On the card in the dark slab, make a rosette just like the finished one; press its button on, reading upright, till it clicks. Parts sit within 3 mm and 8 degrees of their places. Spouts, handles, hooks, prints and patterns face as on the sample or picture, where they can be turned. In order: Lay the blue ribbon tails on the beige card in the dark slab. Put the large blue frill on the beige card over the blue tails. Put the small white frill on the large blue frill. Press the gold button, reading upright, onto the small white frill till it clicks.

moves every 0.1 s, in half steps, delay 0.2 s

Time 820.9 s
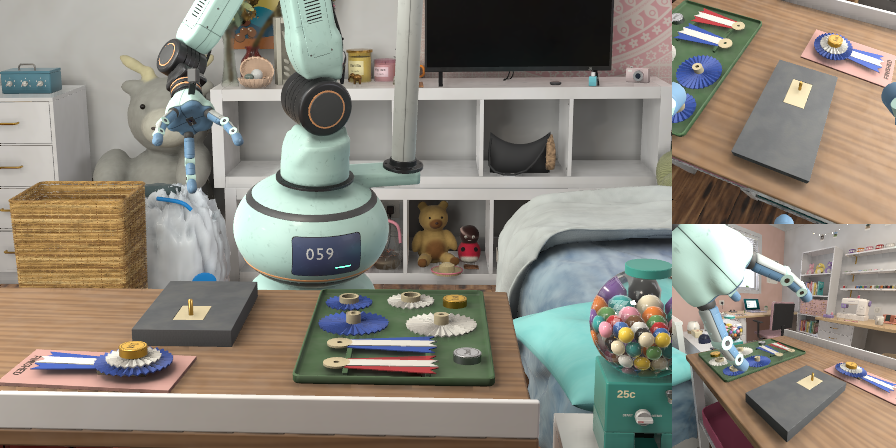C513 R434589750517559421407535507142t500418647i571541647m429541647e477485810

hold
Rt500498499i502501499m498501499
Rt500490495i509505495m491505495
Rt500481488i518510489m483510489
Rt500477483i521512484m479512484
Rt500482485i517510486m483510486
Rt500491491
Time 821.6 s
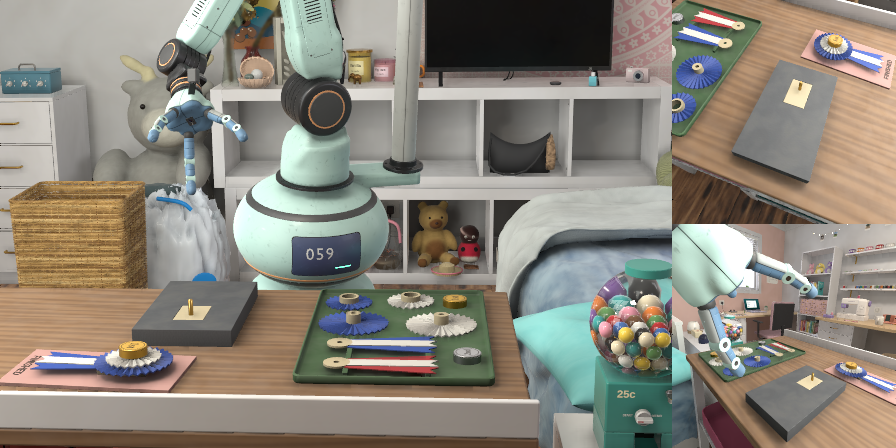C513 R434589750517559421407535507142t500404639i583548640m418547640e477485810

hold
hold
R501502498
R511506487
R524514472503498497500
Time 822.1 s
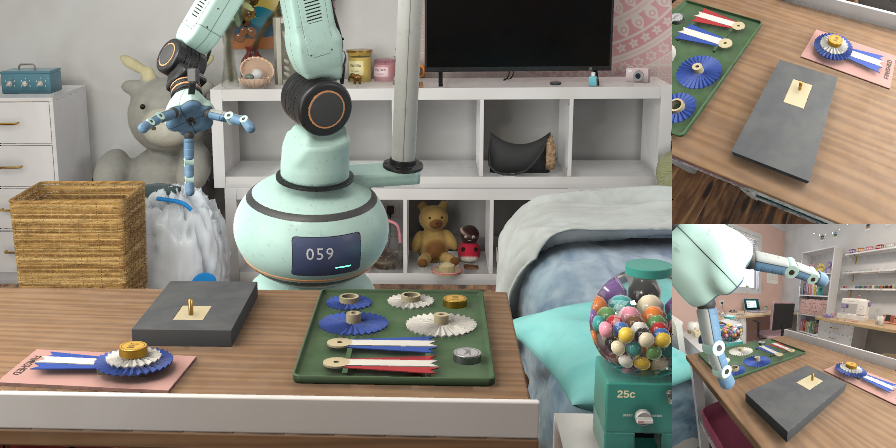C513 R434589750517559421407535507142t500392627i596555629m405555629e477485810

R543524453511492495500
R555530436521486491500
R563534426536480488500
R564536423549474489500
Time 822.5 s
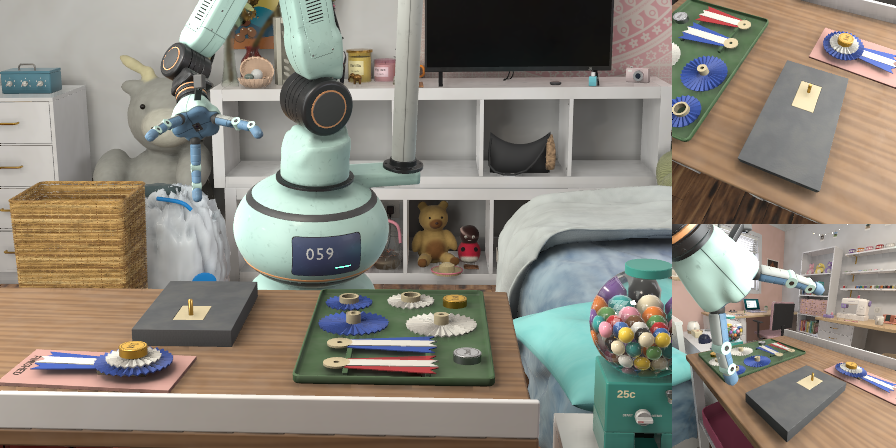C513 R439592744520562424407537506142t500392627i596555629m405555629e477485808

R566536421554474496500
R565536419552476504500
R571538418549478517500
R577540414545478526500
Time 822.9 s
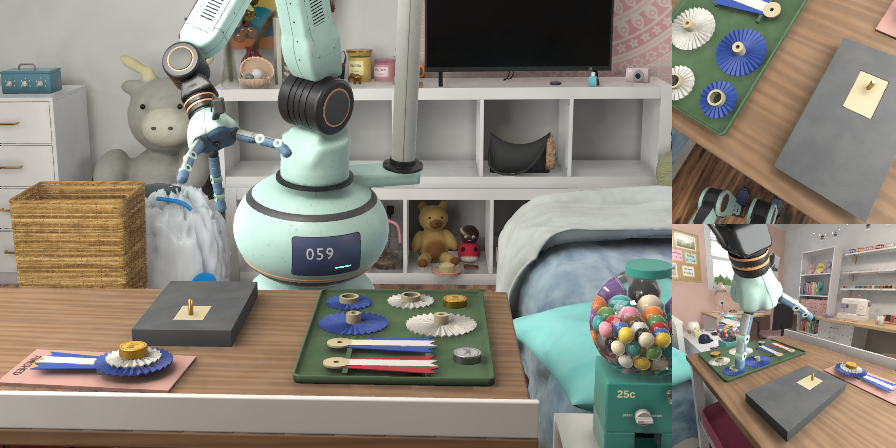C513 R456601726536583458409541503142t500392627i596555629m405555629e475490795

R577540414532480534500
R579544414522480540500
R581544416508480543500
R580544418495480540500
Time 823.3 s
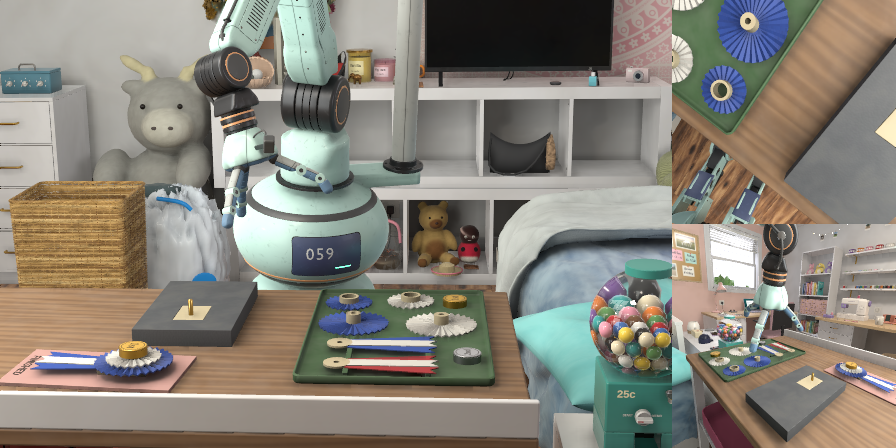C513 R469609710524596488403524499142t500392627i596555629m405555629e479496781

R581544417484480537500
R578544420472478531500
R576546421464474523500
R574546421460474513500
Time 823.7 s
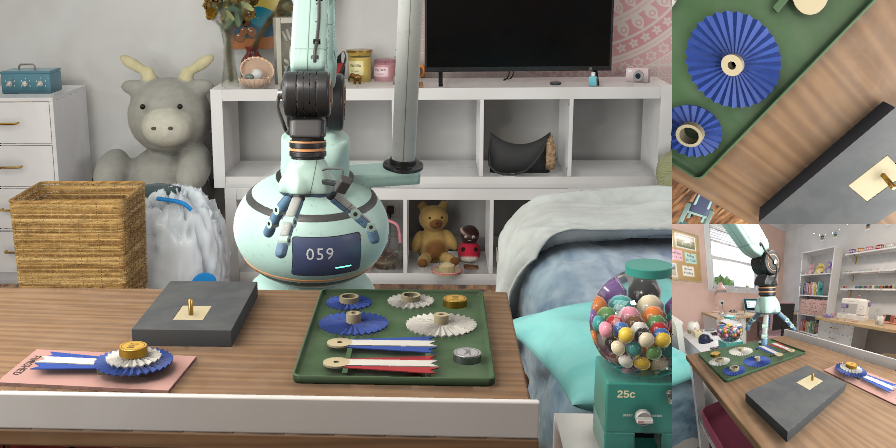C513 R487619691495599490402494484142t500392627i596555629m405555629e490506767

R572544422460474503500
R569540426466476496500
R556534440478484495500
R542528451487490495500
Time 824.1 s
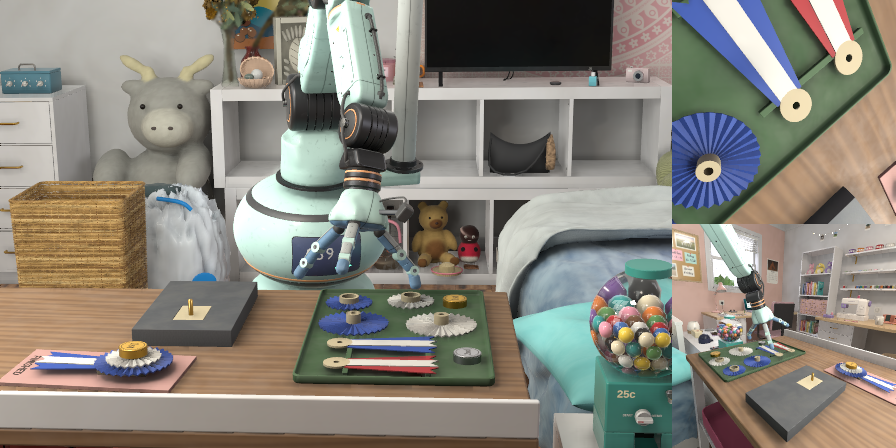C513 R504628672489592461408476469142t500392627i596555629m405555629e500514760

R528520463
R517512476
R506506490
R500502498
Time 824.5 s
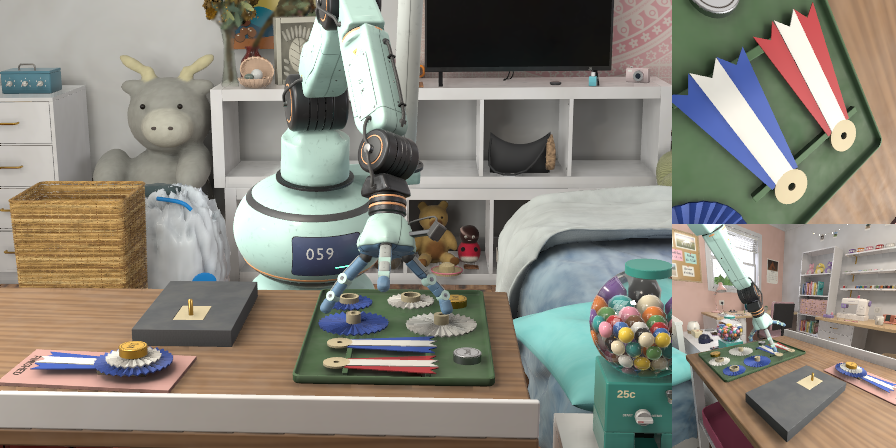C513 R515634660496587451410475464142t500392627i596555629m405555629e504524754

R498500500
hold
R500500498
R495504489
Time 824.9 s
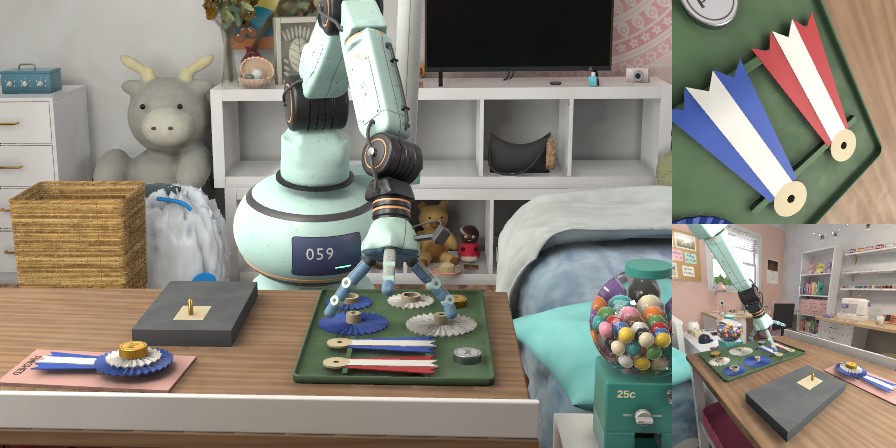C513 R516635659496587450410475464142t500392627i596555629m405555629e504524754

R489512478
R484518467
R480524459498502500500
R482526465
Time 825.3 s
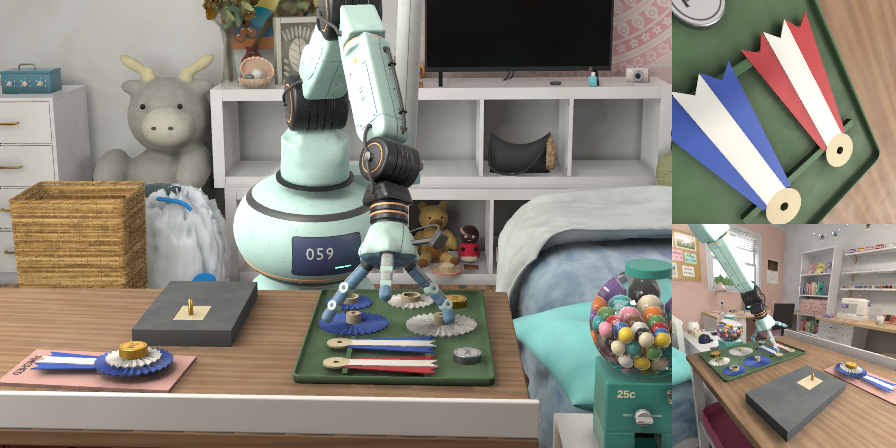C513 R514637656496587451410475464142t500392627i596555629m405555629e504527752

R489526478
R495522489
R499518496
hold
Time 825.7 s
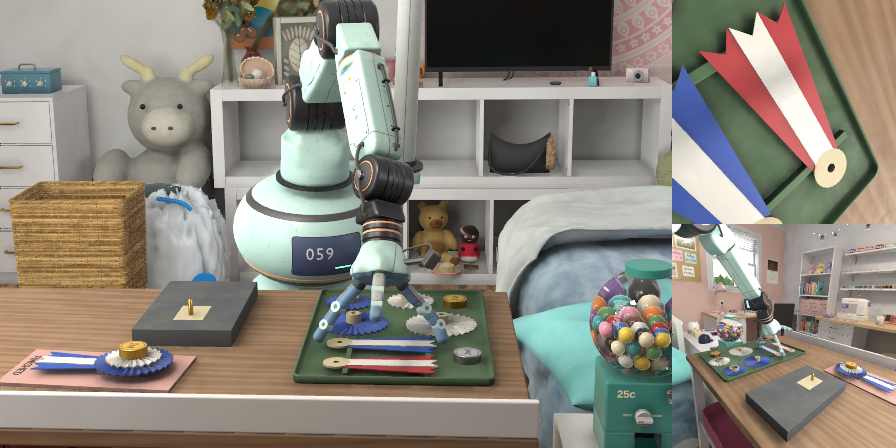C513 R511642649495587450410475465142t500392627i596555629m405555629e503534747

hold
hold
R500500502t500506505i495497503m505497503
R501498504
R499498506i496498503m505497504
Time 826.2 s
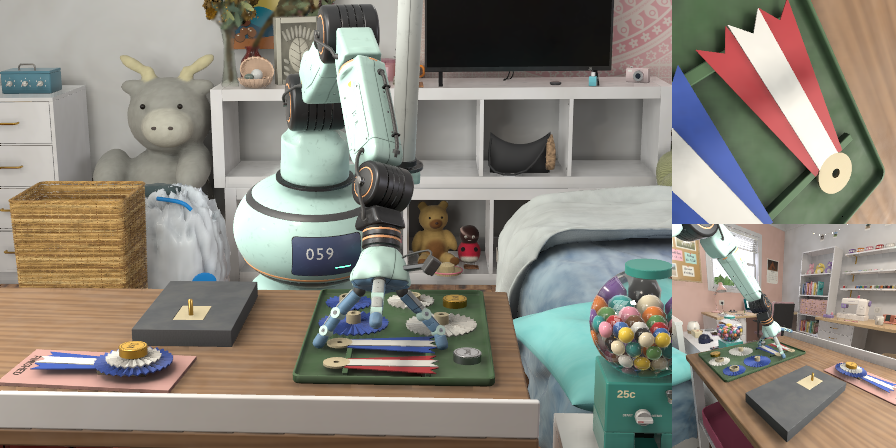C513 R511644649495586450410475465142t500392627i596555629m405555629e503536747

R499500504t500501500m500499500
R500500502t500502502i497498503m503497503
hold
Rt500503502
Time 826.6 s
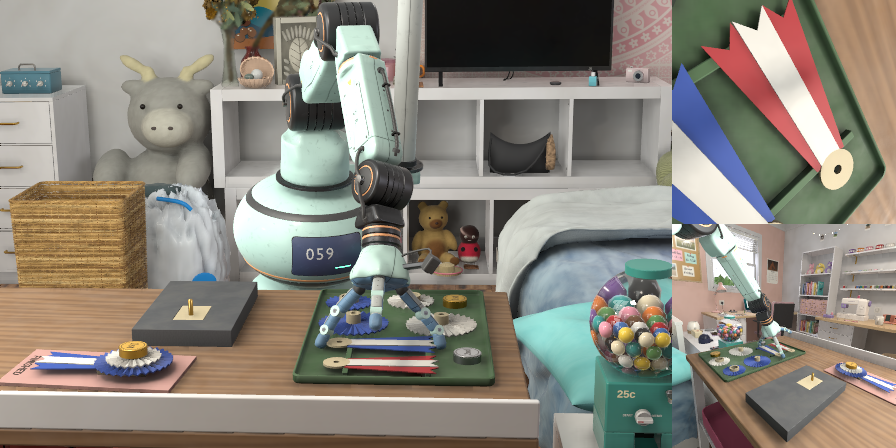C513 R511644650495586450410475465142t500394629i591552632m410553632e503535747

Rm502497503
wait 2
R499486502
R495472503
R487452507
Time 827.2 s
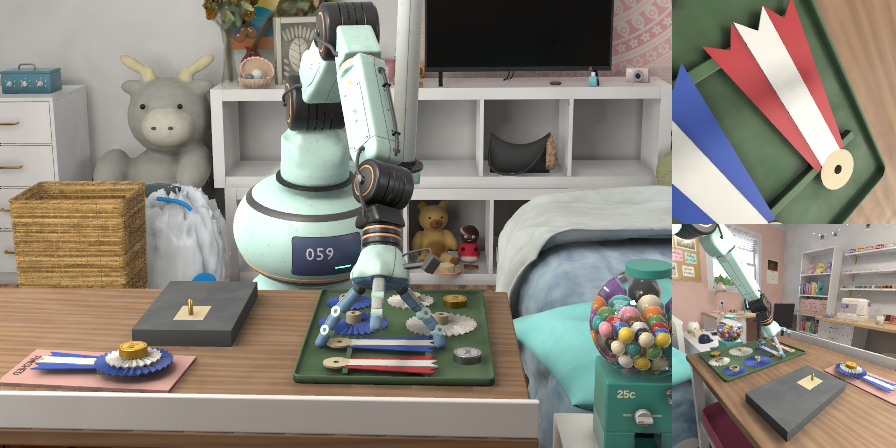C513 R511643650495586450410475465142t500395630i588550635m409554632e503534748

R478438511502496500500
R468438520502486500500
R459450526500478500500
R459468528500476500500
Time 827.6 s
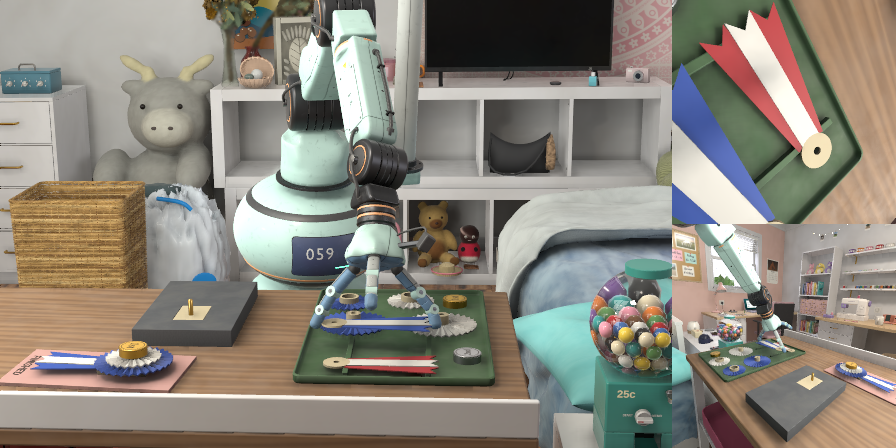C513 R508634652496586450410475464142t500395630i588550635m410554632e501528751

R467486524502476500500
R472496521502476500500
R474498520500476500500
R472500523500474500500
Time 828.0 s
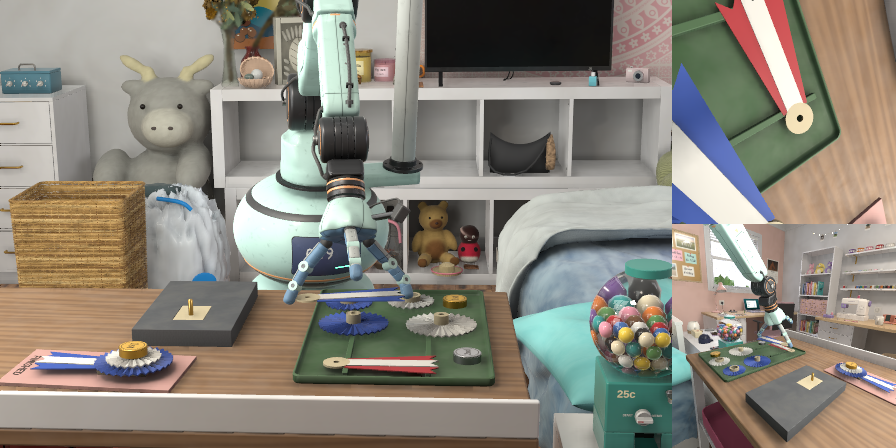C513 R500626658505587450419475448142t500395630i588550635m410554632e493518757

R469500526500472500500
R462500531500468498500
R455500537500460498500
R443500548500450500500
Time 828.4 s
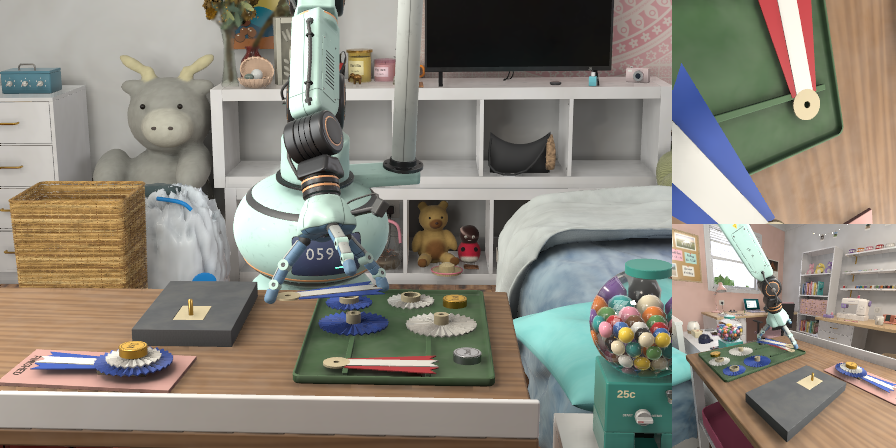C513 R493626663515586452431475433142t500395630i588550635m410554632e487515759

R432498559500442500500
R420500570500436500500
R413500578500432500500
R410502580502430500500
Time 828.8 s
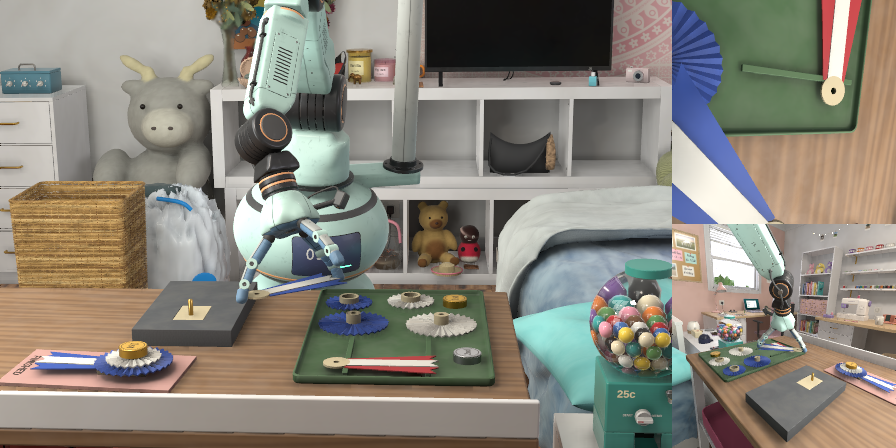C513 R480626675532586461461474411142t500395630i588550635m410553633e475514761

R410506580502430500500
R408512581502434500500
R410512574502444500500
R423512559502460501500m502496502
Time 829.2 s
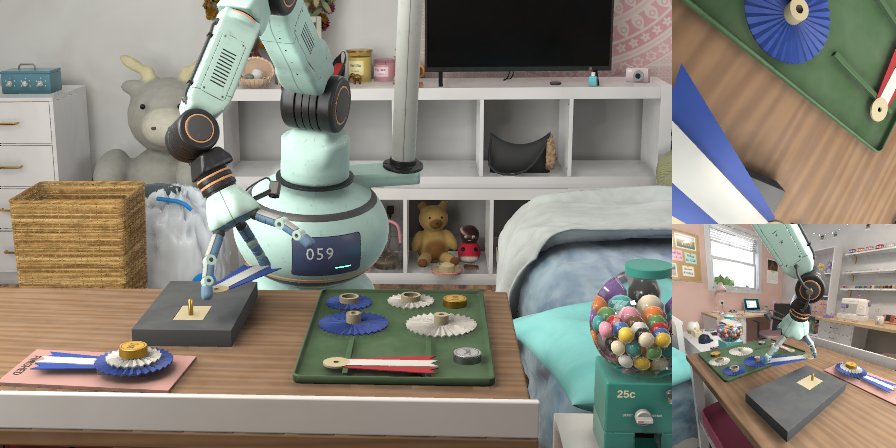C513 R464626691546586479504474404142t500395630i588550635m410553633e465516762

R437512545502476501500
R454510531502488501500
R470508519
R486504509
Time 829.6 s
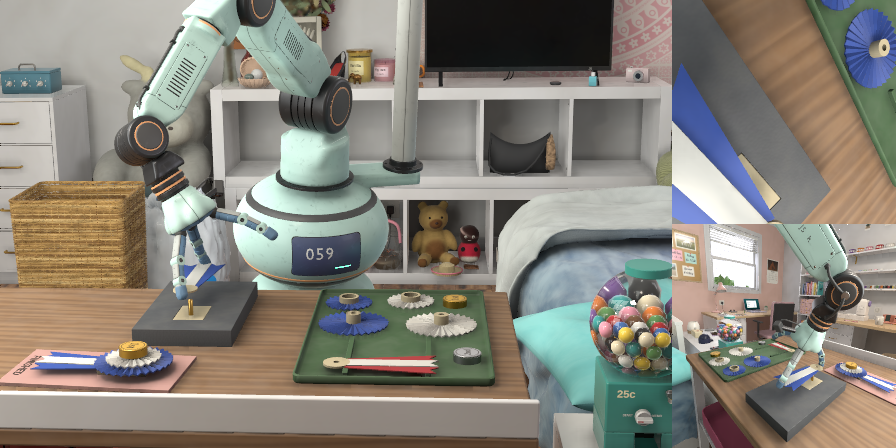C513 R447629705551586494533474409142t500395630i588550635m409553632e454520762

hold
hold
hold
R498494499
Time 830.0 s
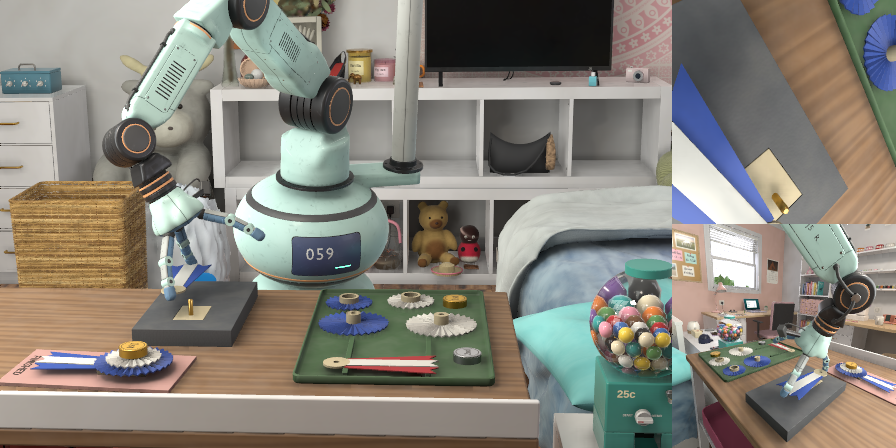C513 R443629708550586496535475410142t500395630i588550635m409553632e452521763

R496486499
R492486502
R492488502500502500500
hold
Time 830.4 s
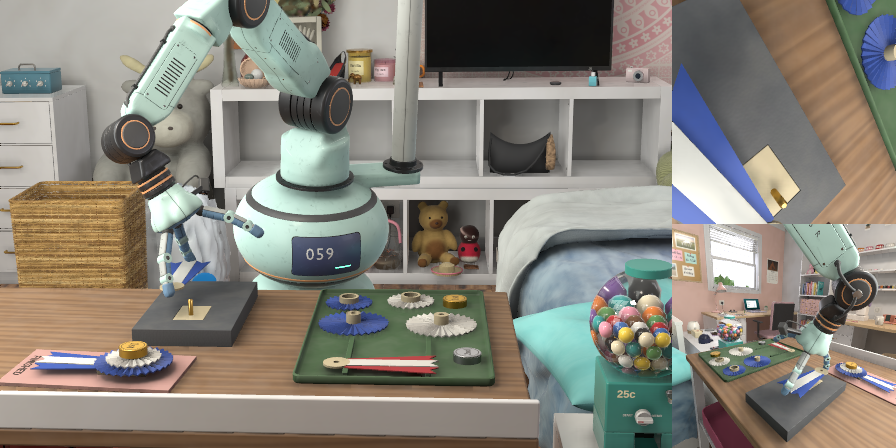C513 R442627708550586496536475410142t500395630i588550635m409553632e452520763

R498498500
hold
hold
R512506497
R525512494498500500500
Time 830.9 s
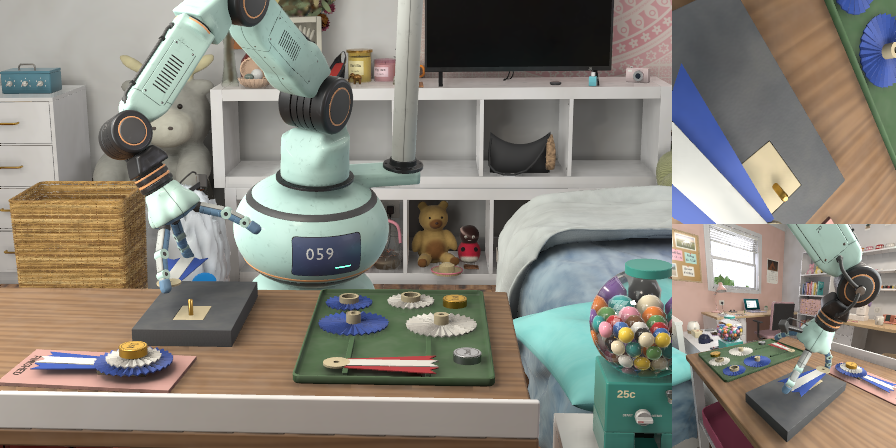C513 R441626708550586495535475410142t500395630i588550635m409553632e452519764

R533518492499500502500
R535520492499500502500
R525518494499500502500
R518514496
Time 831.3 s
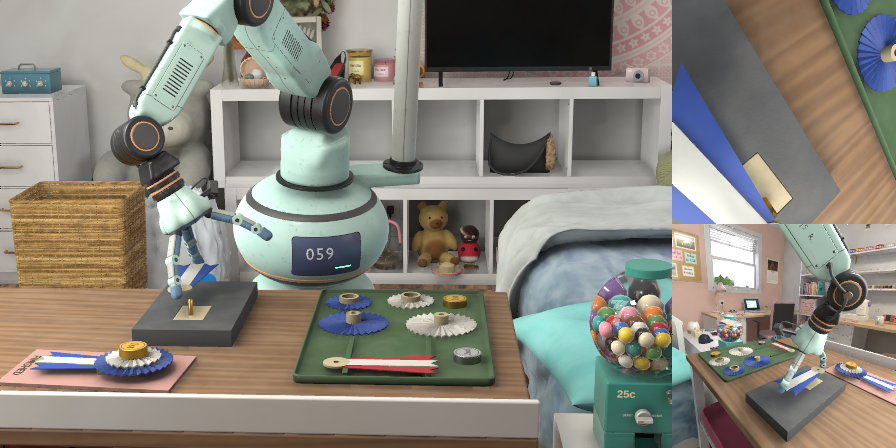C513 R447629706549587495535475410142t500395630i588550635m409553632e454519763

R508508498
hold
hold
hold
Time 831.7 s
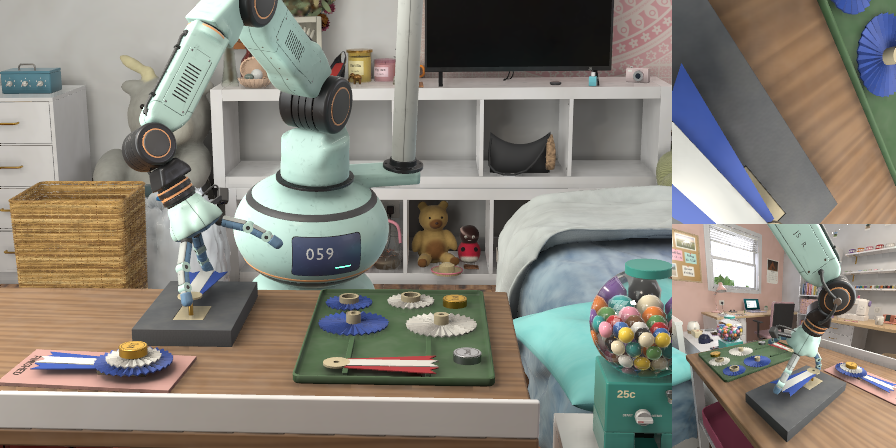C513 R450632706549587494535474410142t500395630i588550635m409553632e456520762

hold
R500502502
R500504502
R500506500
R500508500
R500508500
R500508500
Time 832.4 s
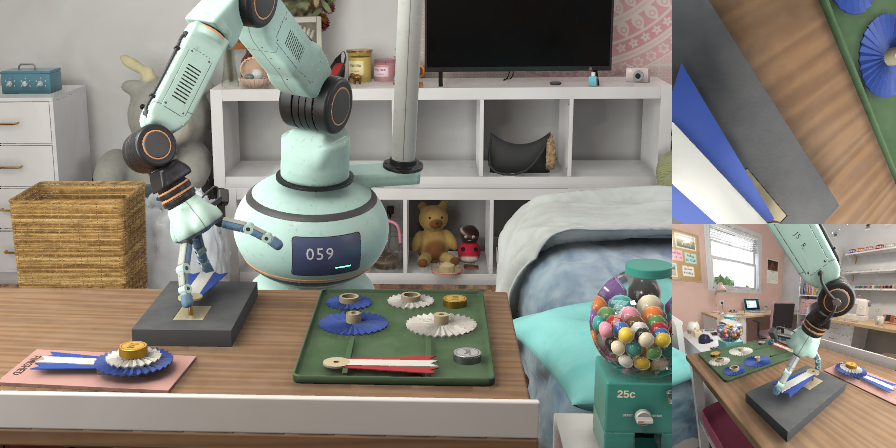C513 R450633706549587494535474410142t500395630i588550635m409553632e456520761

R500508500
R500508500
R500508500
R500508500
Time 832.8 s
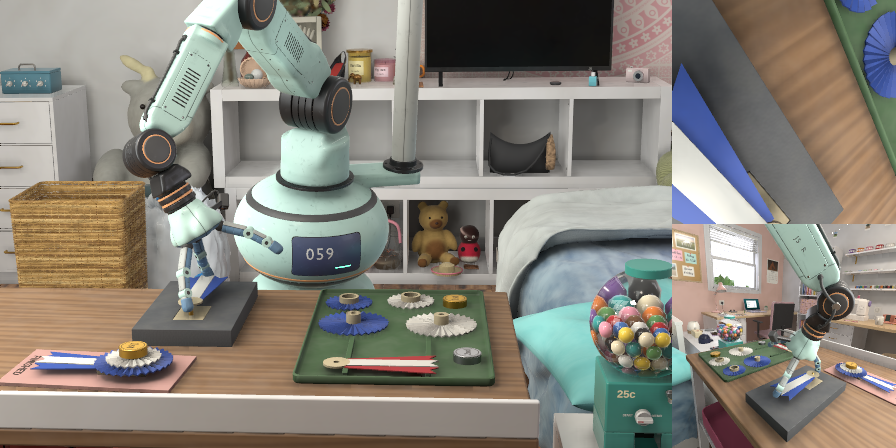C513 R450635706549587494535474410142t500395630i588550635m409553632e456521761

R500508500
R500508500
R500506500
R500506500
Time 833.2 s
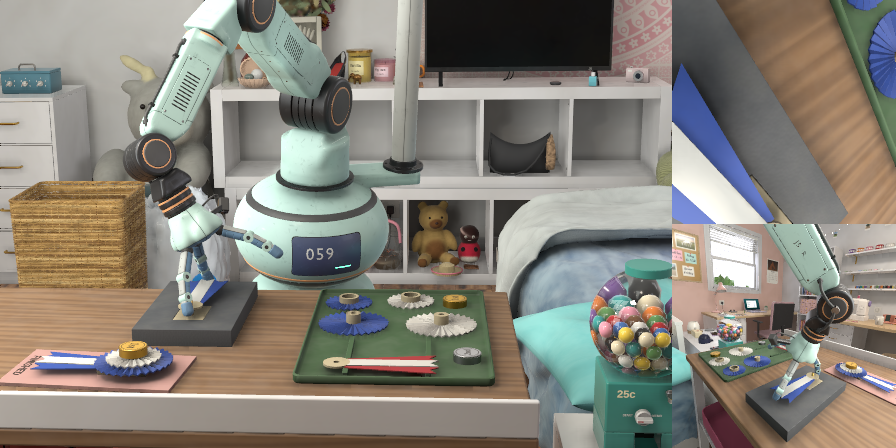C513 R450637706549587494535474410142t500395630i588550635m409553632e455522760

hold
R500502500
hold
hold
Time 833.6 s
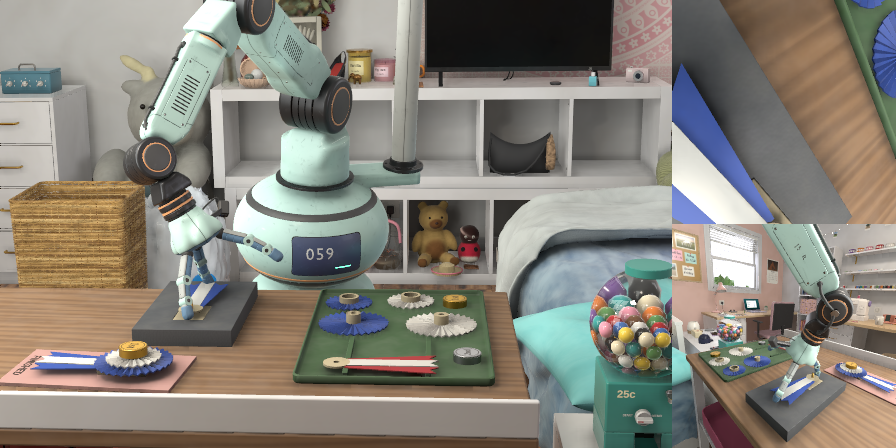C513 R450638706549587494535474410142t500395630i588550635m409553632e455523760

Rm502498502
R502500500t500501501m501499501
R504498499t500499499i501501499m499501499
R504494499t500497498i504502498m496502498
R502488500
R500482500i503502498m497501498
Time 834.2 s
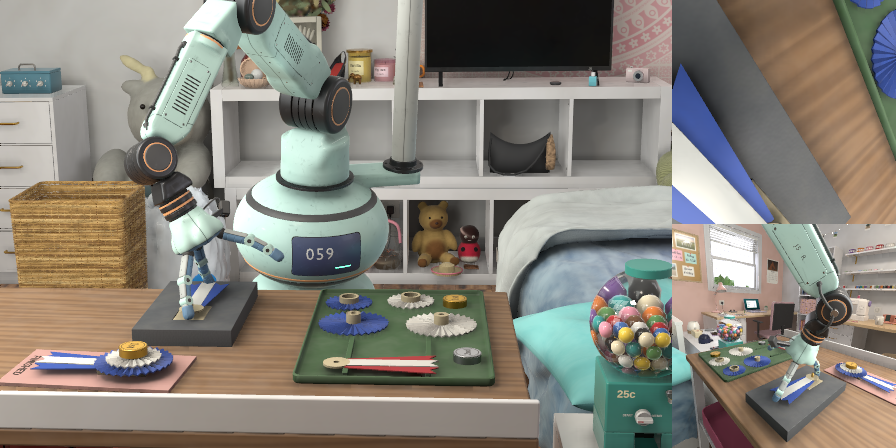C513 R451637706549587494535474410142t500393629i589551634m407554631e455522760

R500476500t500499499i503502497
R500474500i503502497
R498478500i503502497
R498484500i502501498
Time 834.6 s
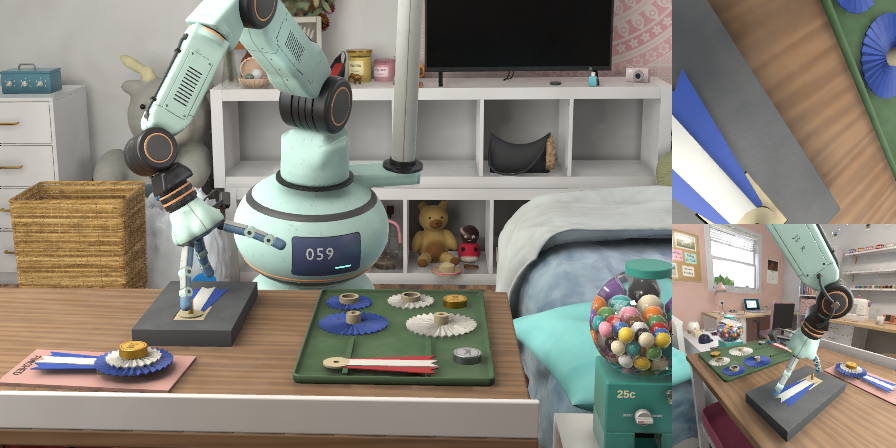C513 R451632706549587494535474410142t500391627i593554631m405555629e456520761

hold
hold
hold
R506484499t500512510i489494508m512493508
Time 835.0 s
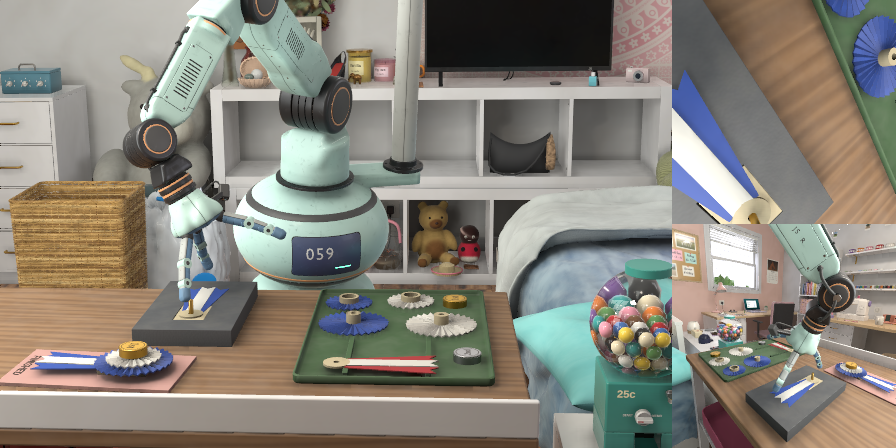C513 R451630706549587494535474410142t500391627i595555629m404555629e457519762

R512468497500502500500
R522464497506510499500t500512510m510494507
R530468495512520497500t500512509i493496505m509495507
R532478495515526494500t500512508i488493509m510494508
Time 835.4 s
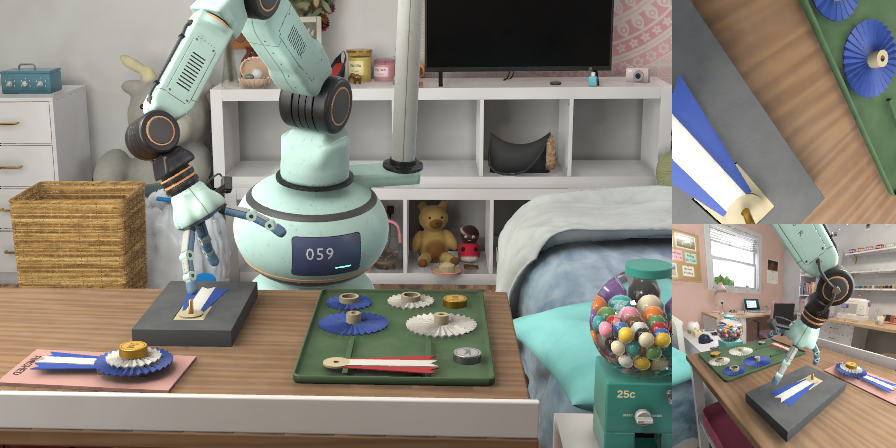C513 R452626705549587494534475409142t500402636i586550636m415550636e458517763

R530488495515528494500t500512507i488493509m510494508
R526494496515528494500t500510504i488493507m511494506
R524496497517530494500t500508502i487493503m511493503
R521498495518530496500t500506501i488493502m511494502
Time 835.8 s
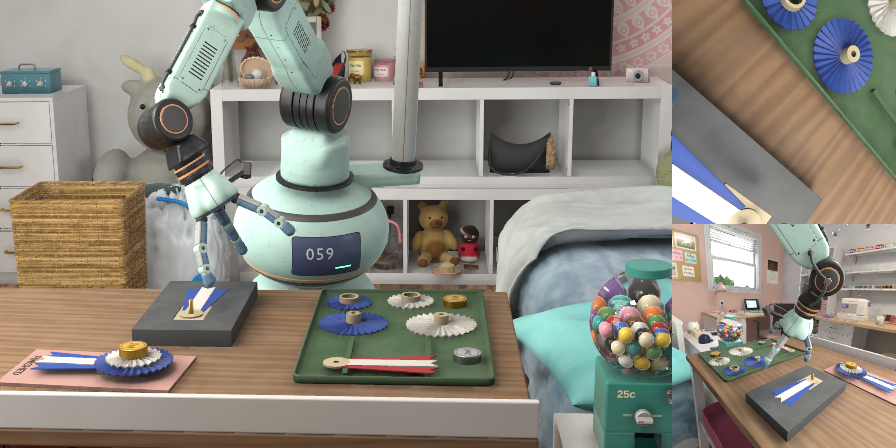C513 R459622704550586494514485402142t500416645i575543644m425544644e462513765

R521500495516528496500i490494500m511493500
R524500497515528494500t500503500i490494500m511494500
R524500497515528494500t500507500i491495500m510494500
R522500497518528496500t500510500i491495500m510494500
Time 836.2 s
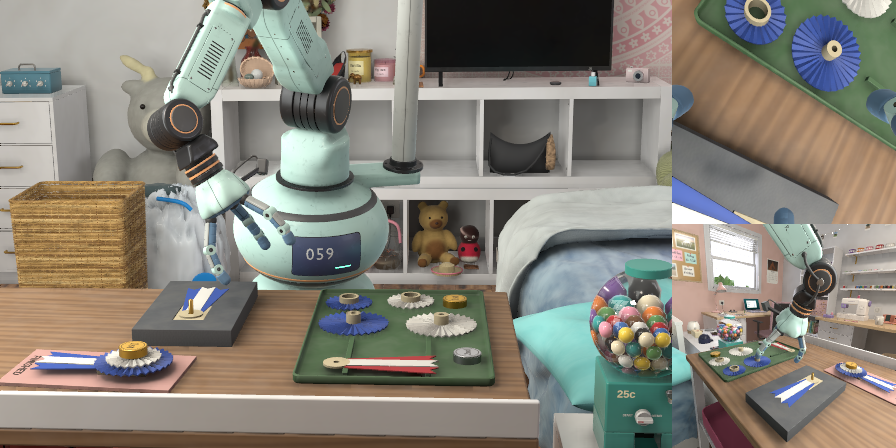C513 R464622703552585493492497400128t500423647i560535647m439535647e464513765

R522502497518528496500t500510500i490495500m511494500
R524502497515528494500t500509500i491495500m510494500
R524502497515530494500t500508499i490494499m510494500
R522504497515530494500t500509499i490494499m510494500
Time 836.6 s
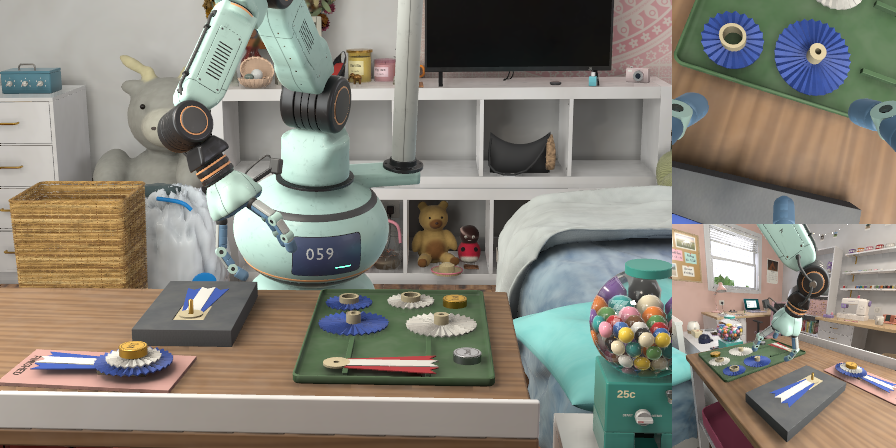C513 R469622703554584492470510405102t500435647i549529647m452528647e466512765

R522504497516528496500t500509500i490494500m510494500
R522504497518528496500t500510500i490494500m510494500
R524504497517528494500t500510500i490494500m510494500
R524504497515528494500t500510500i490494500m510494500
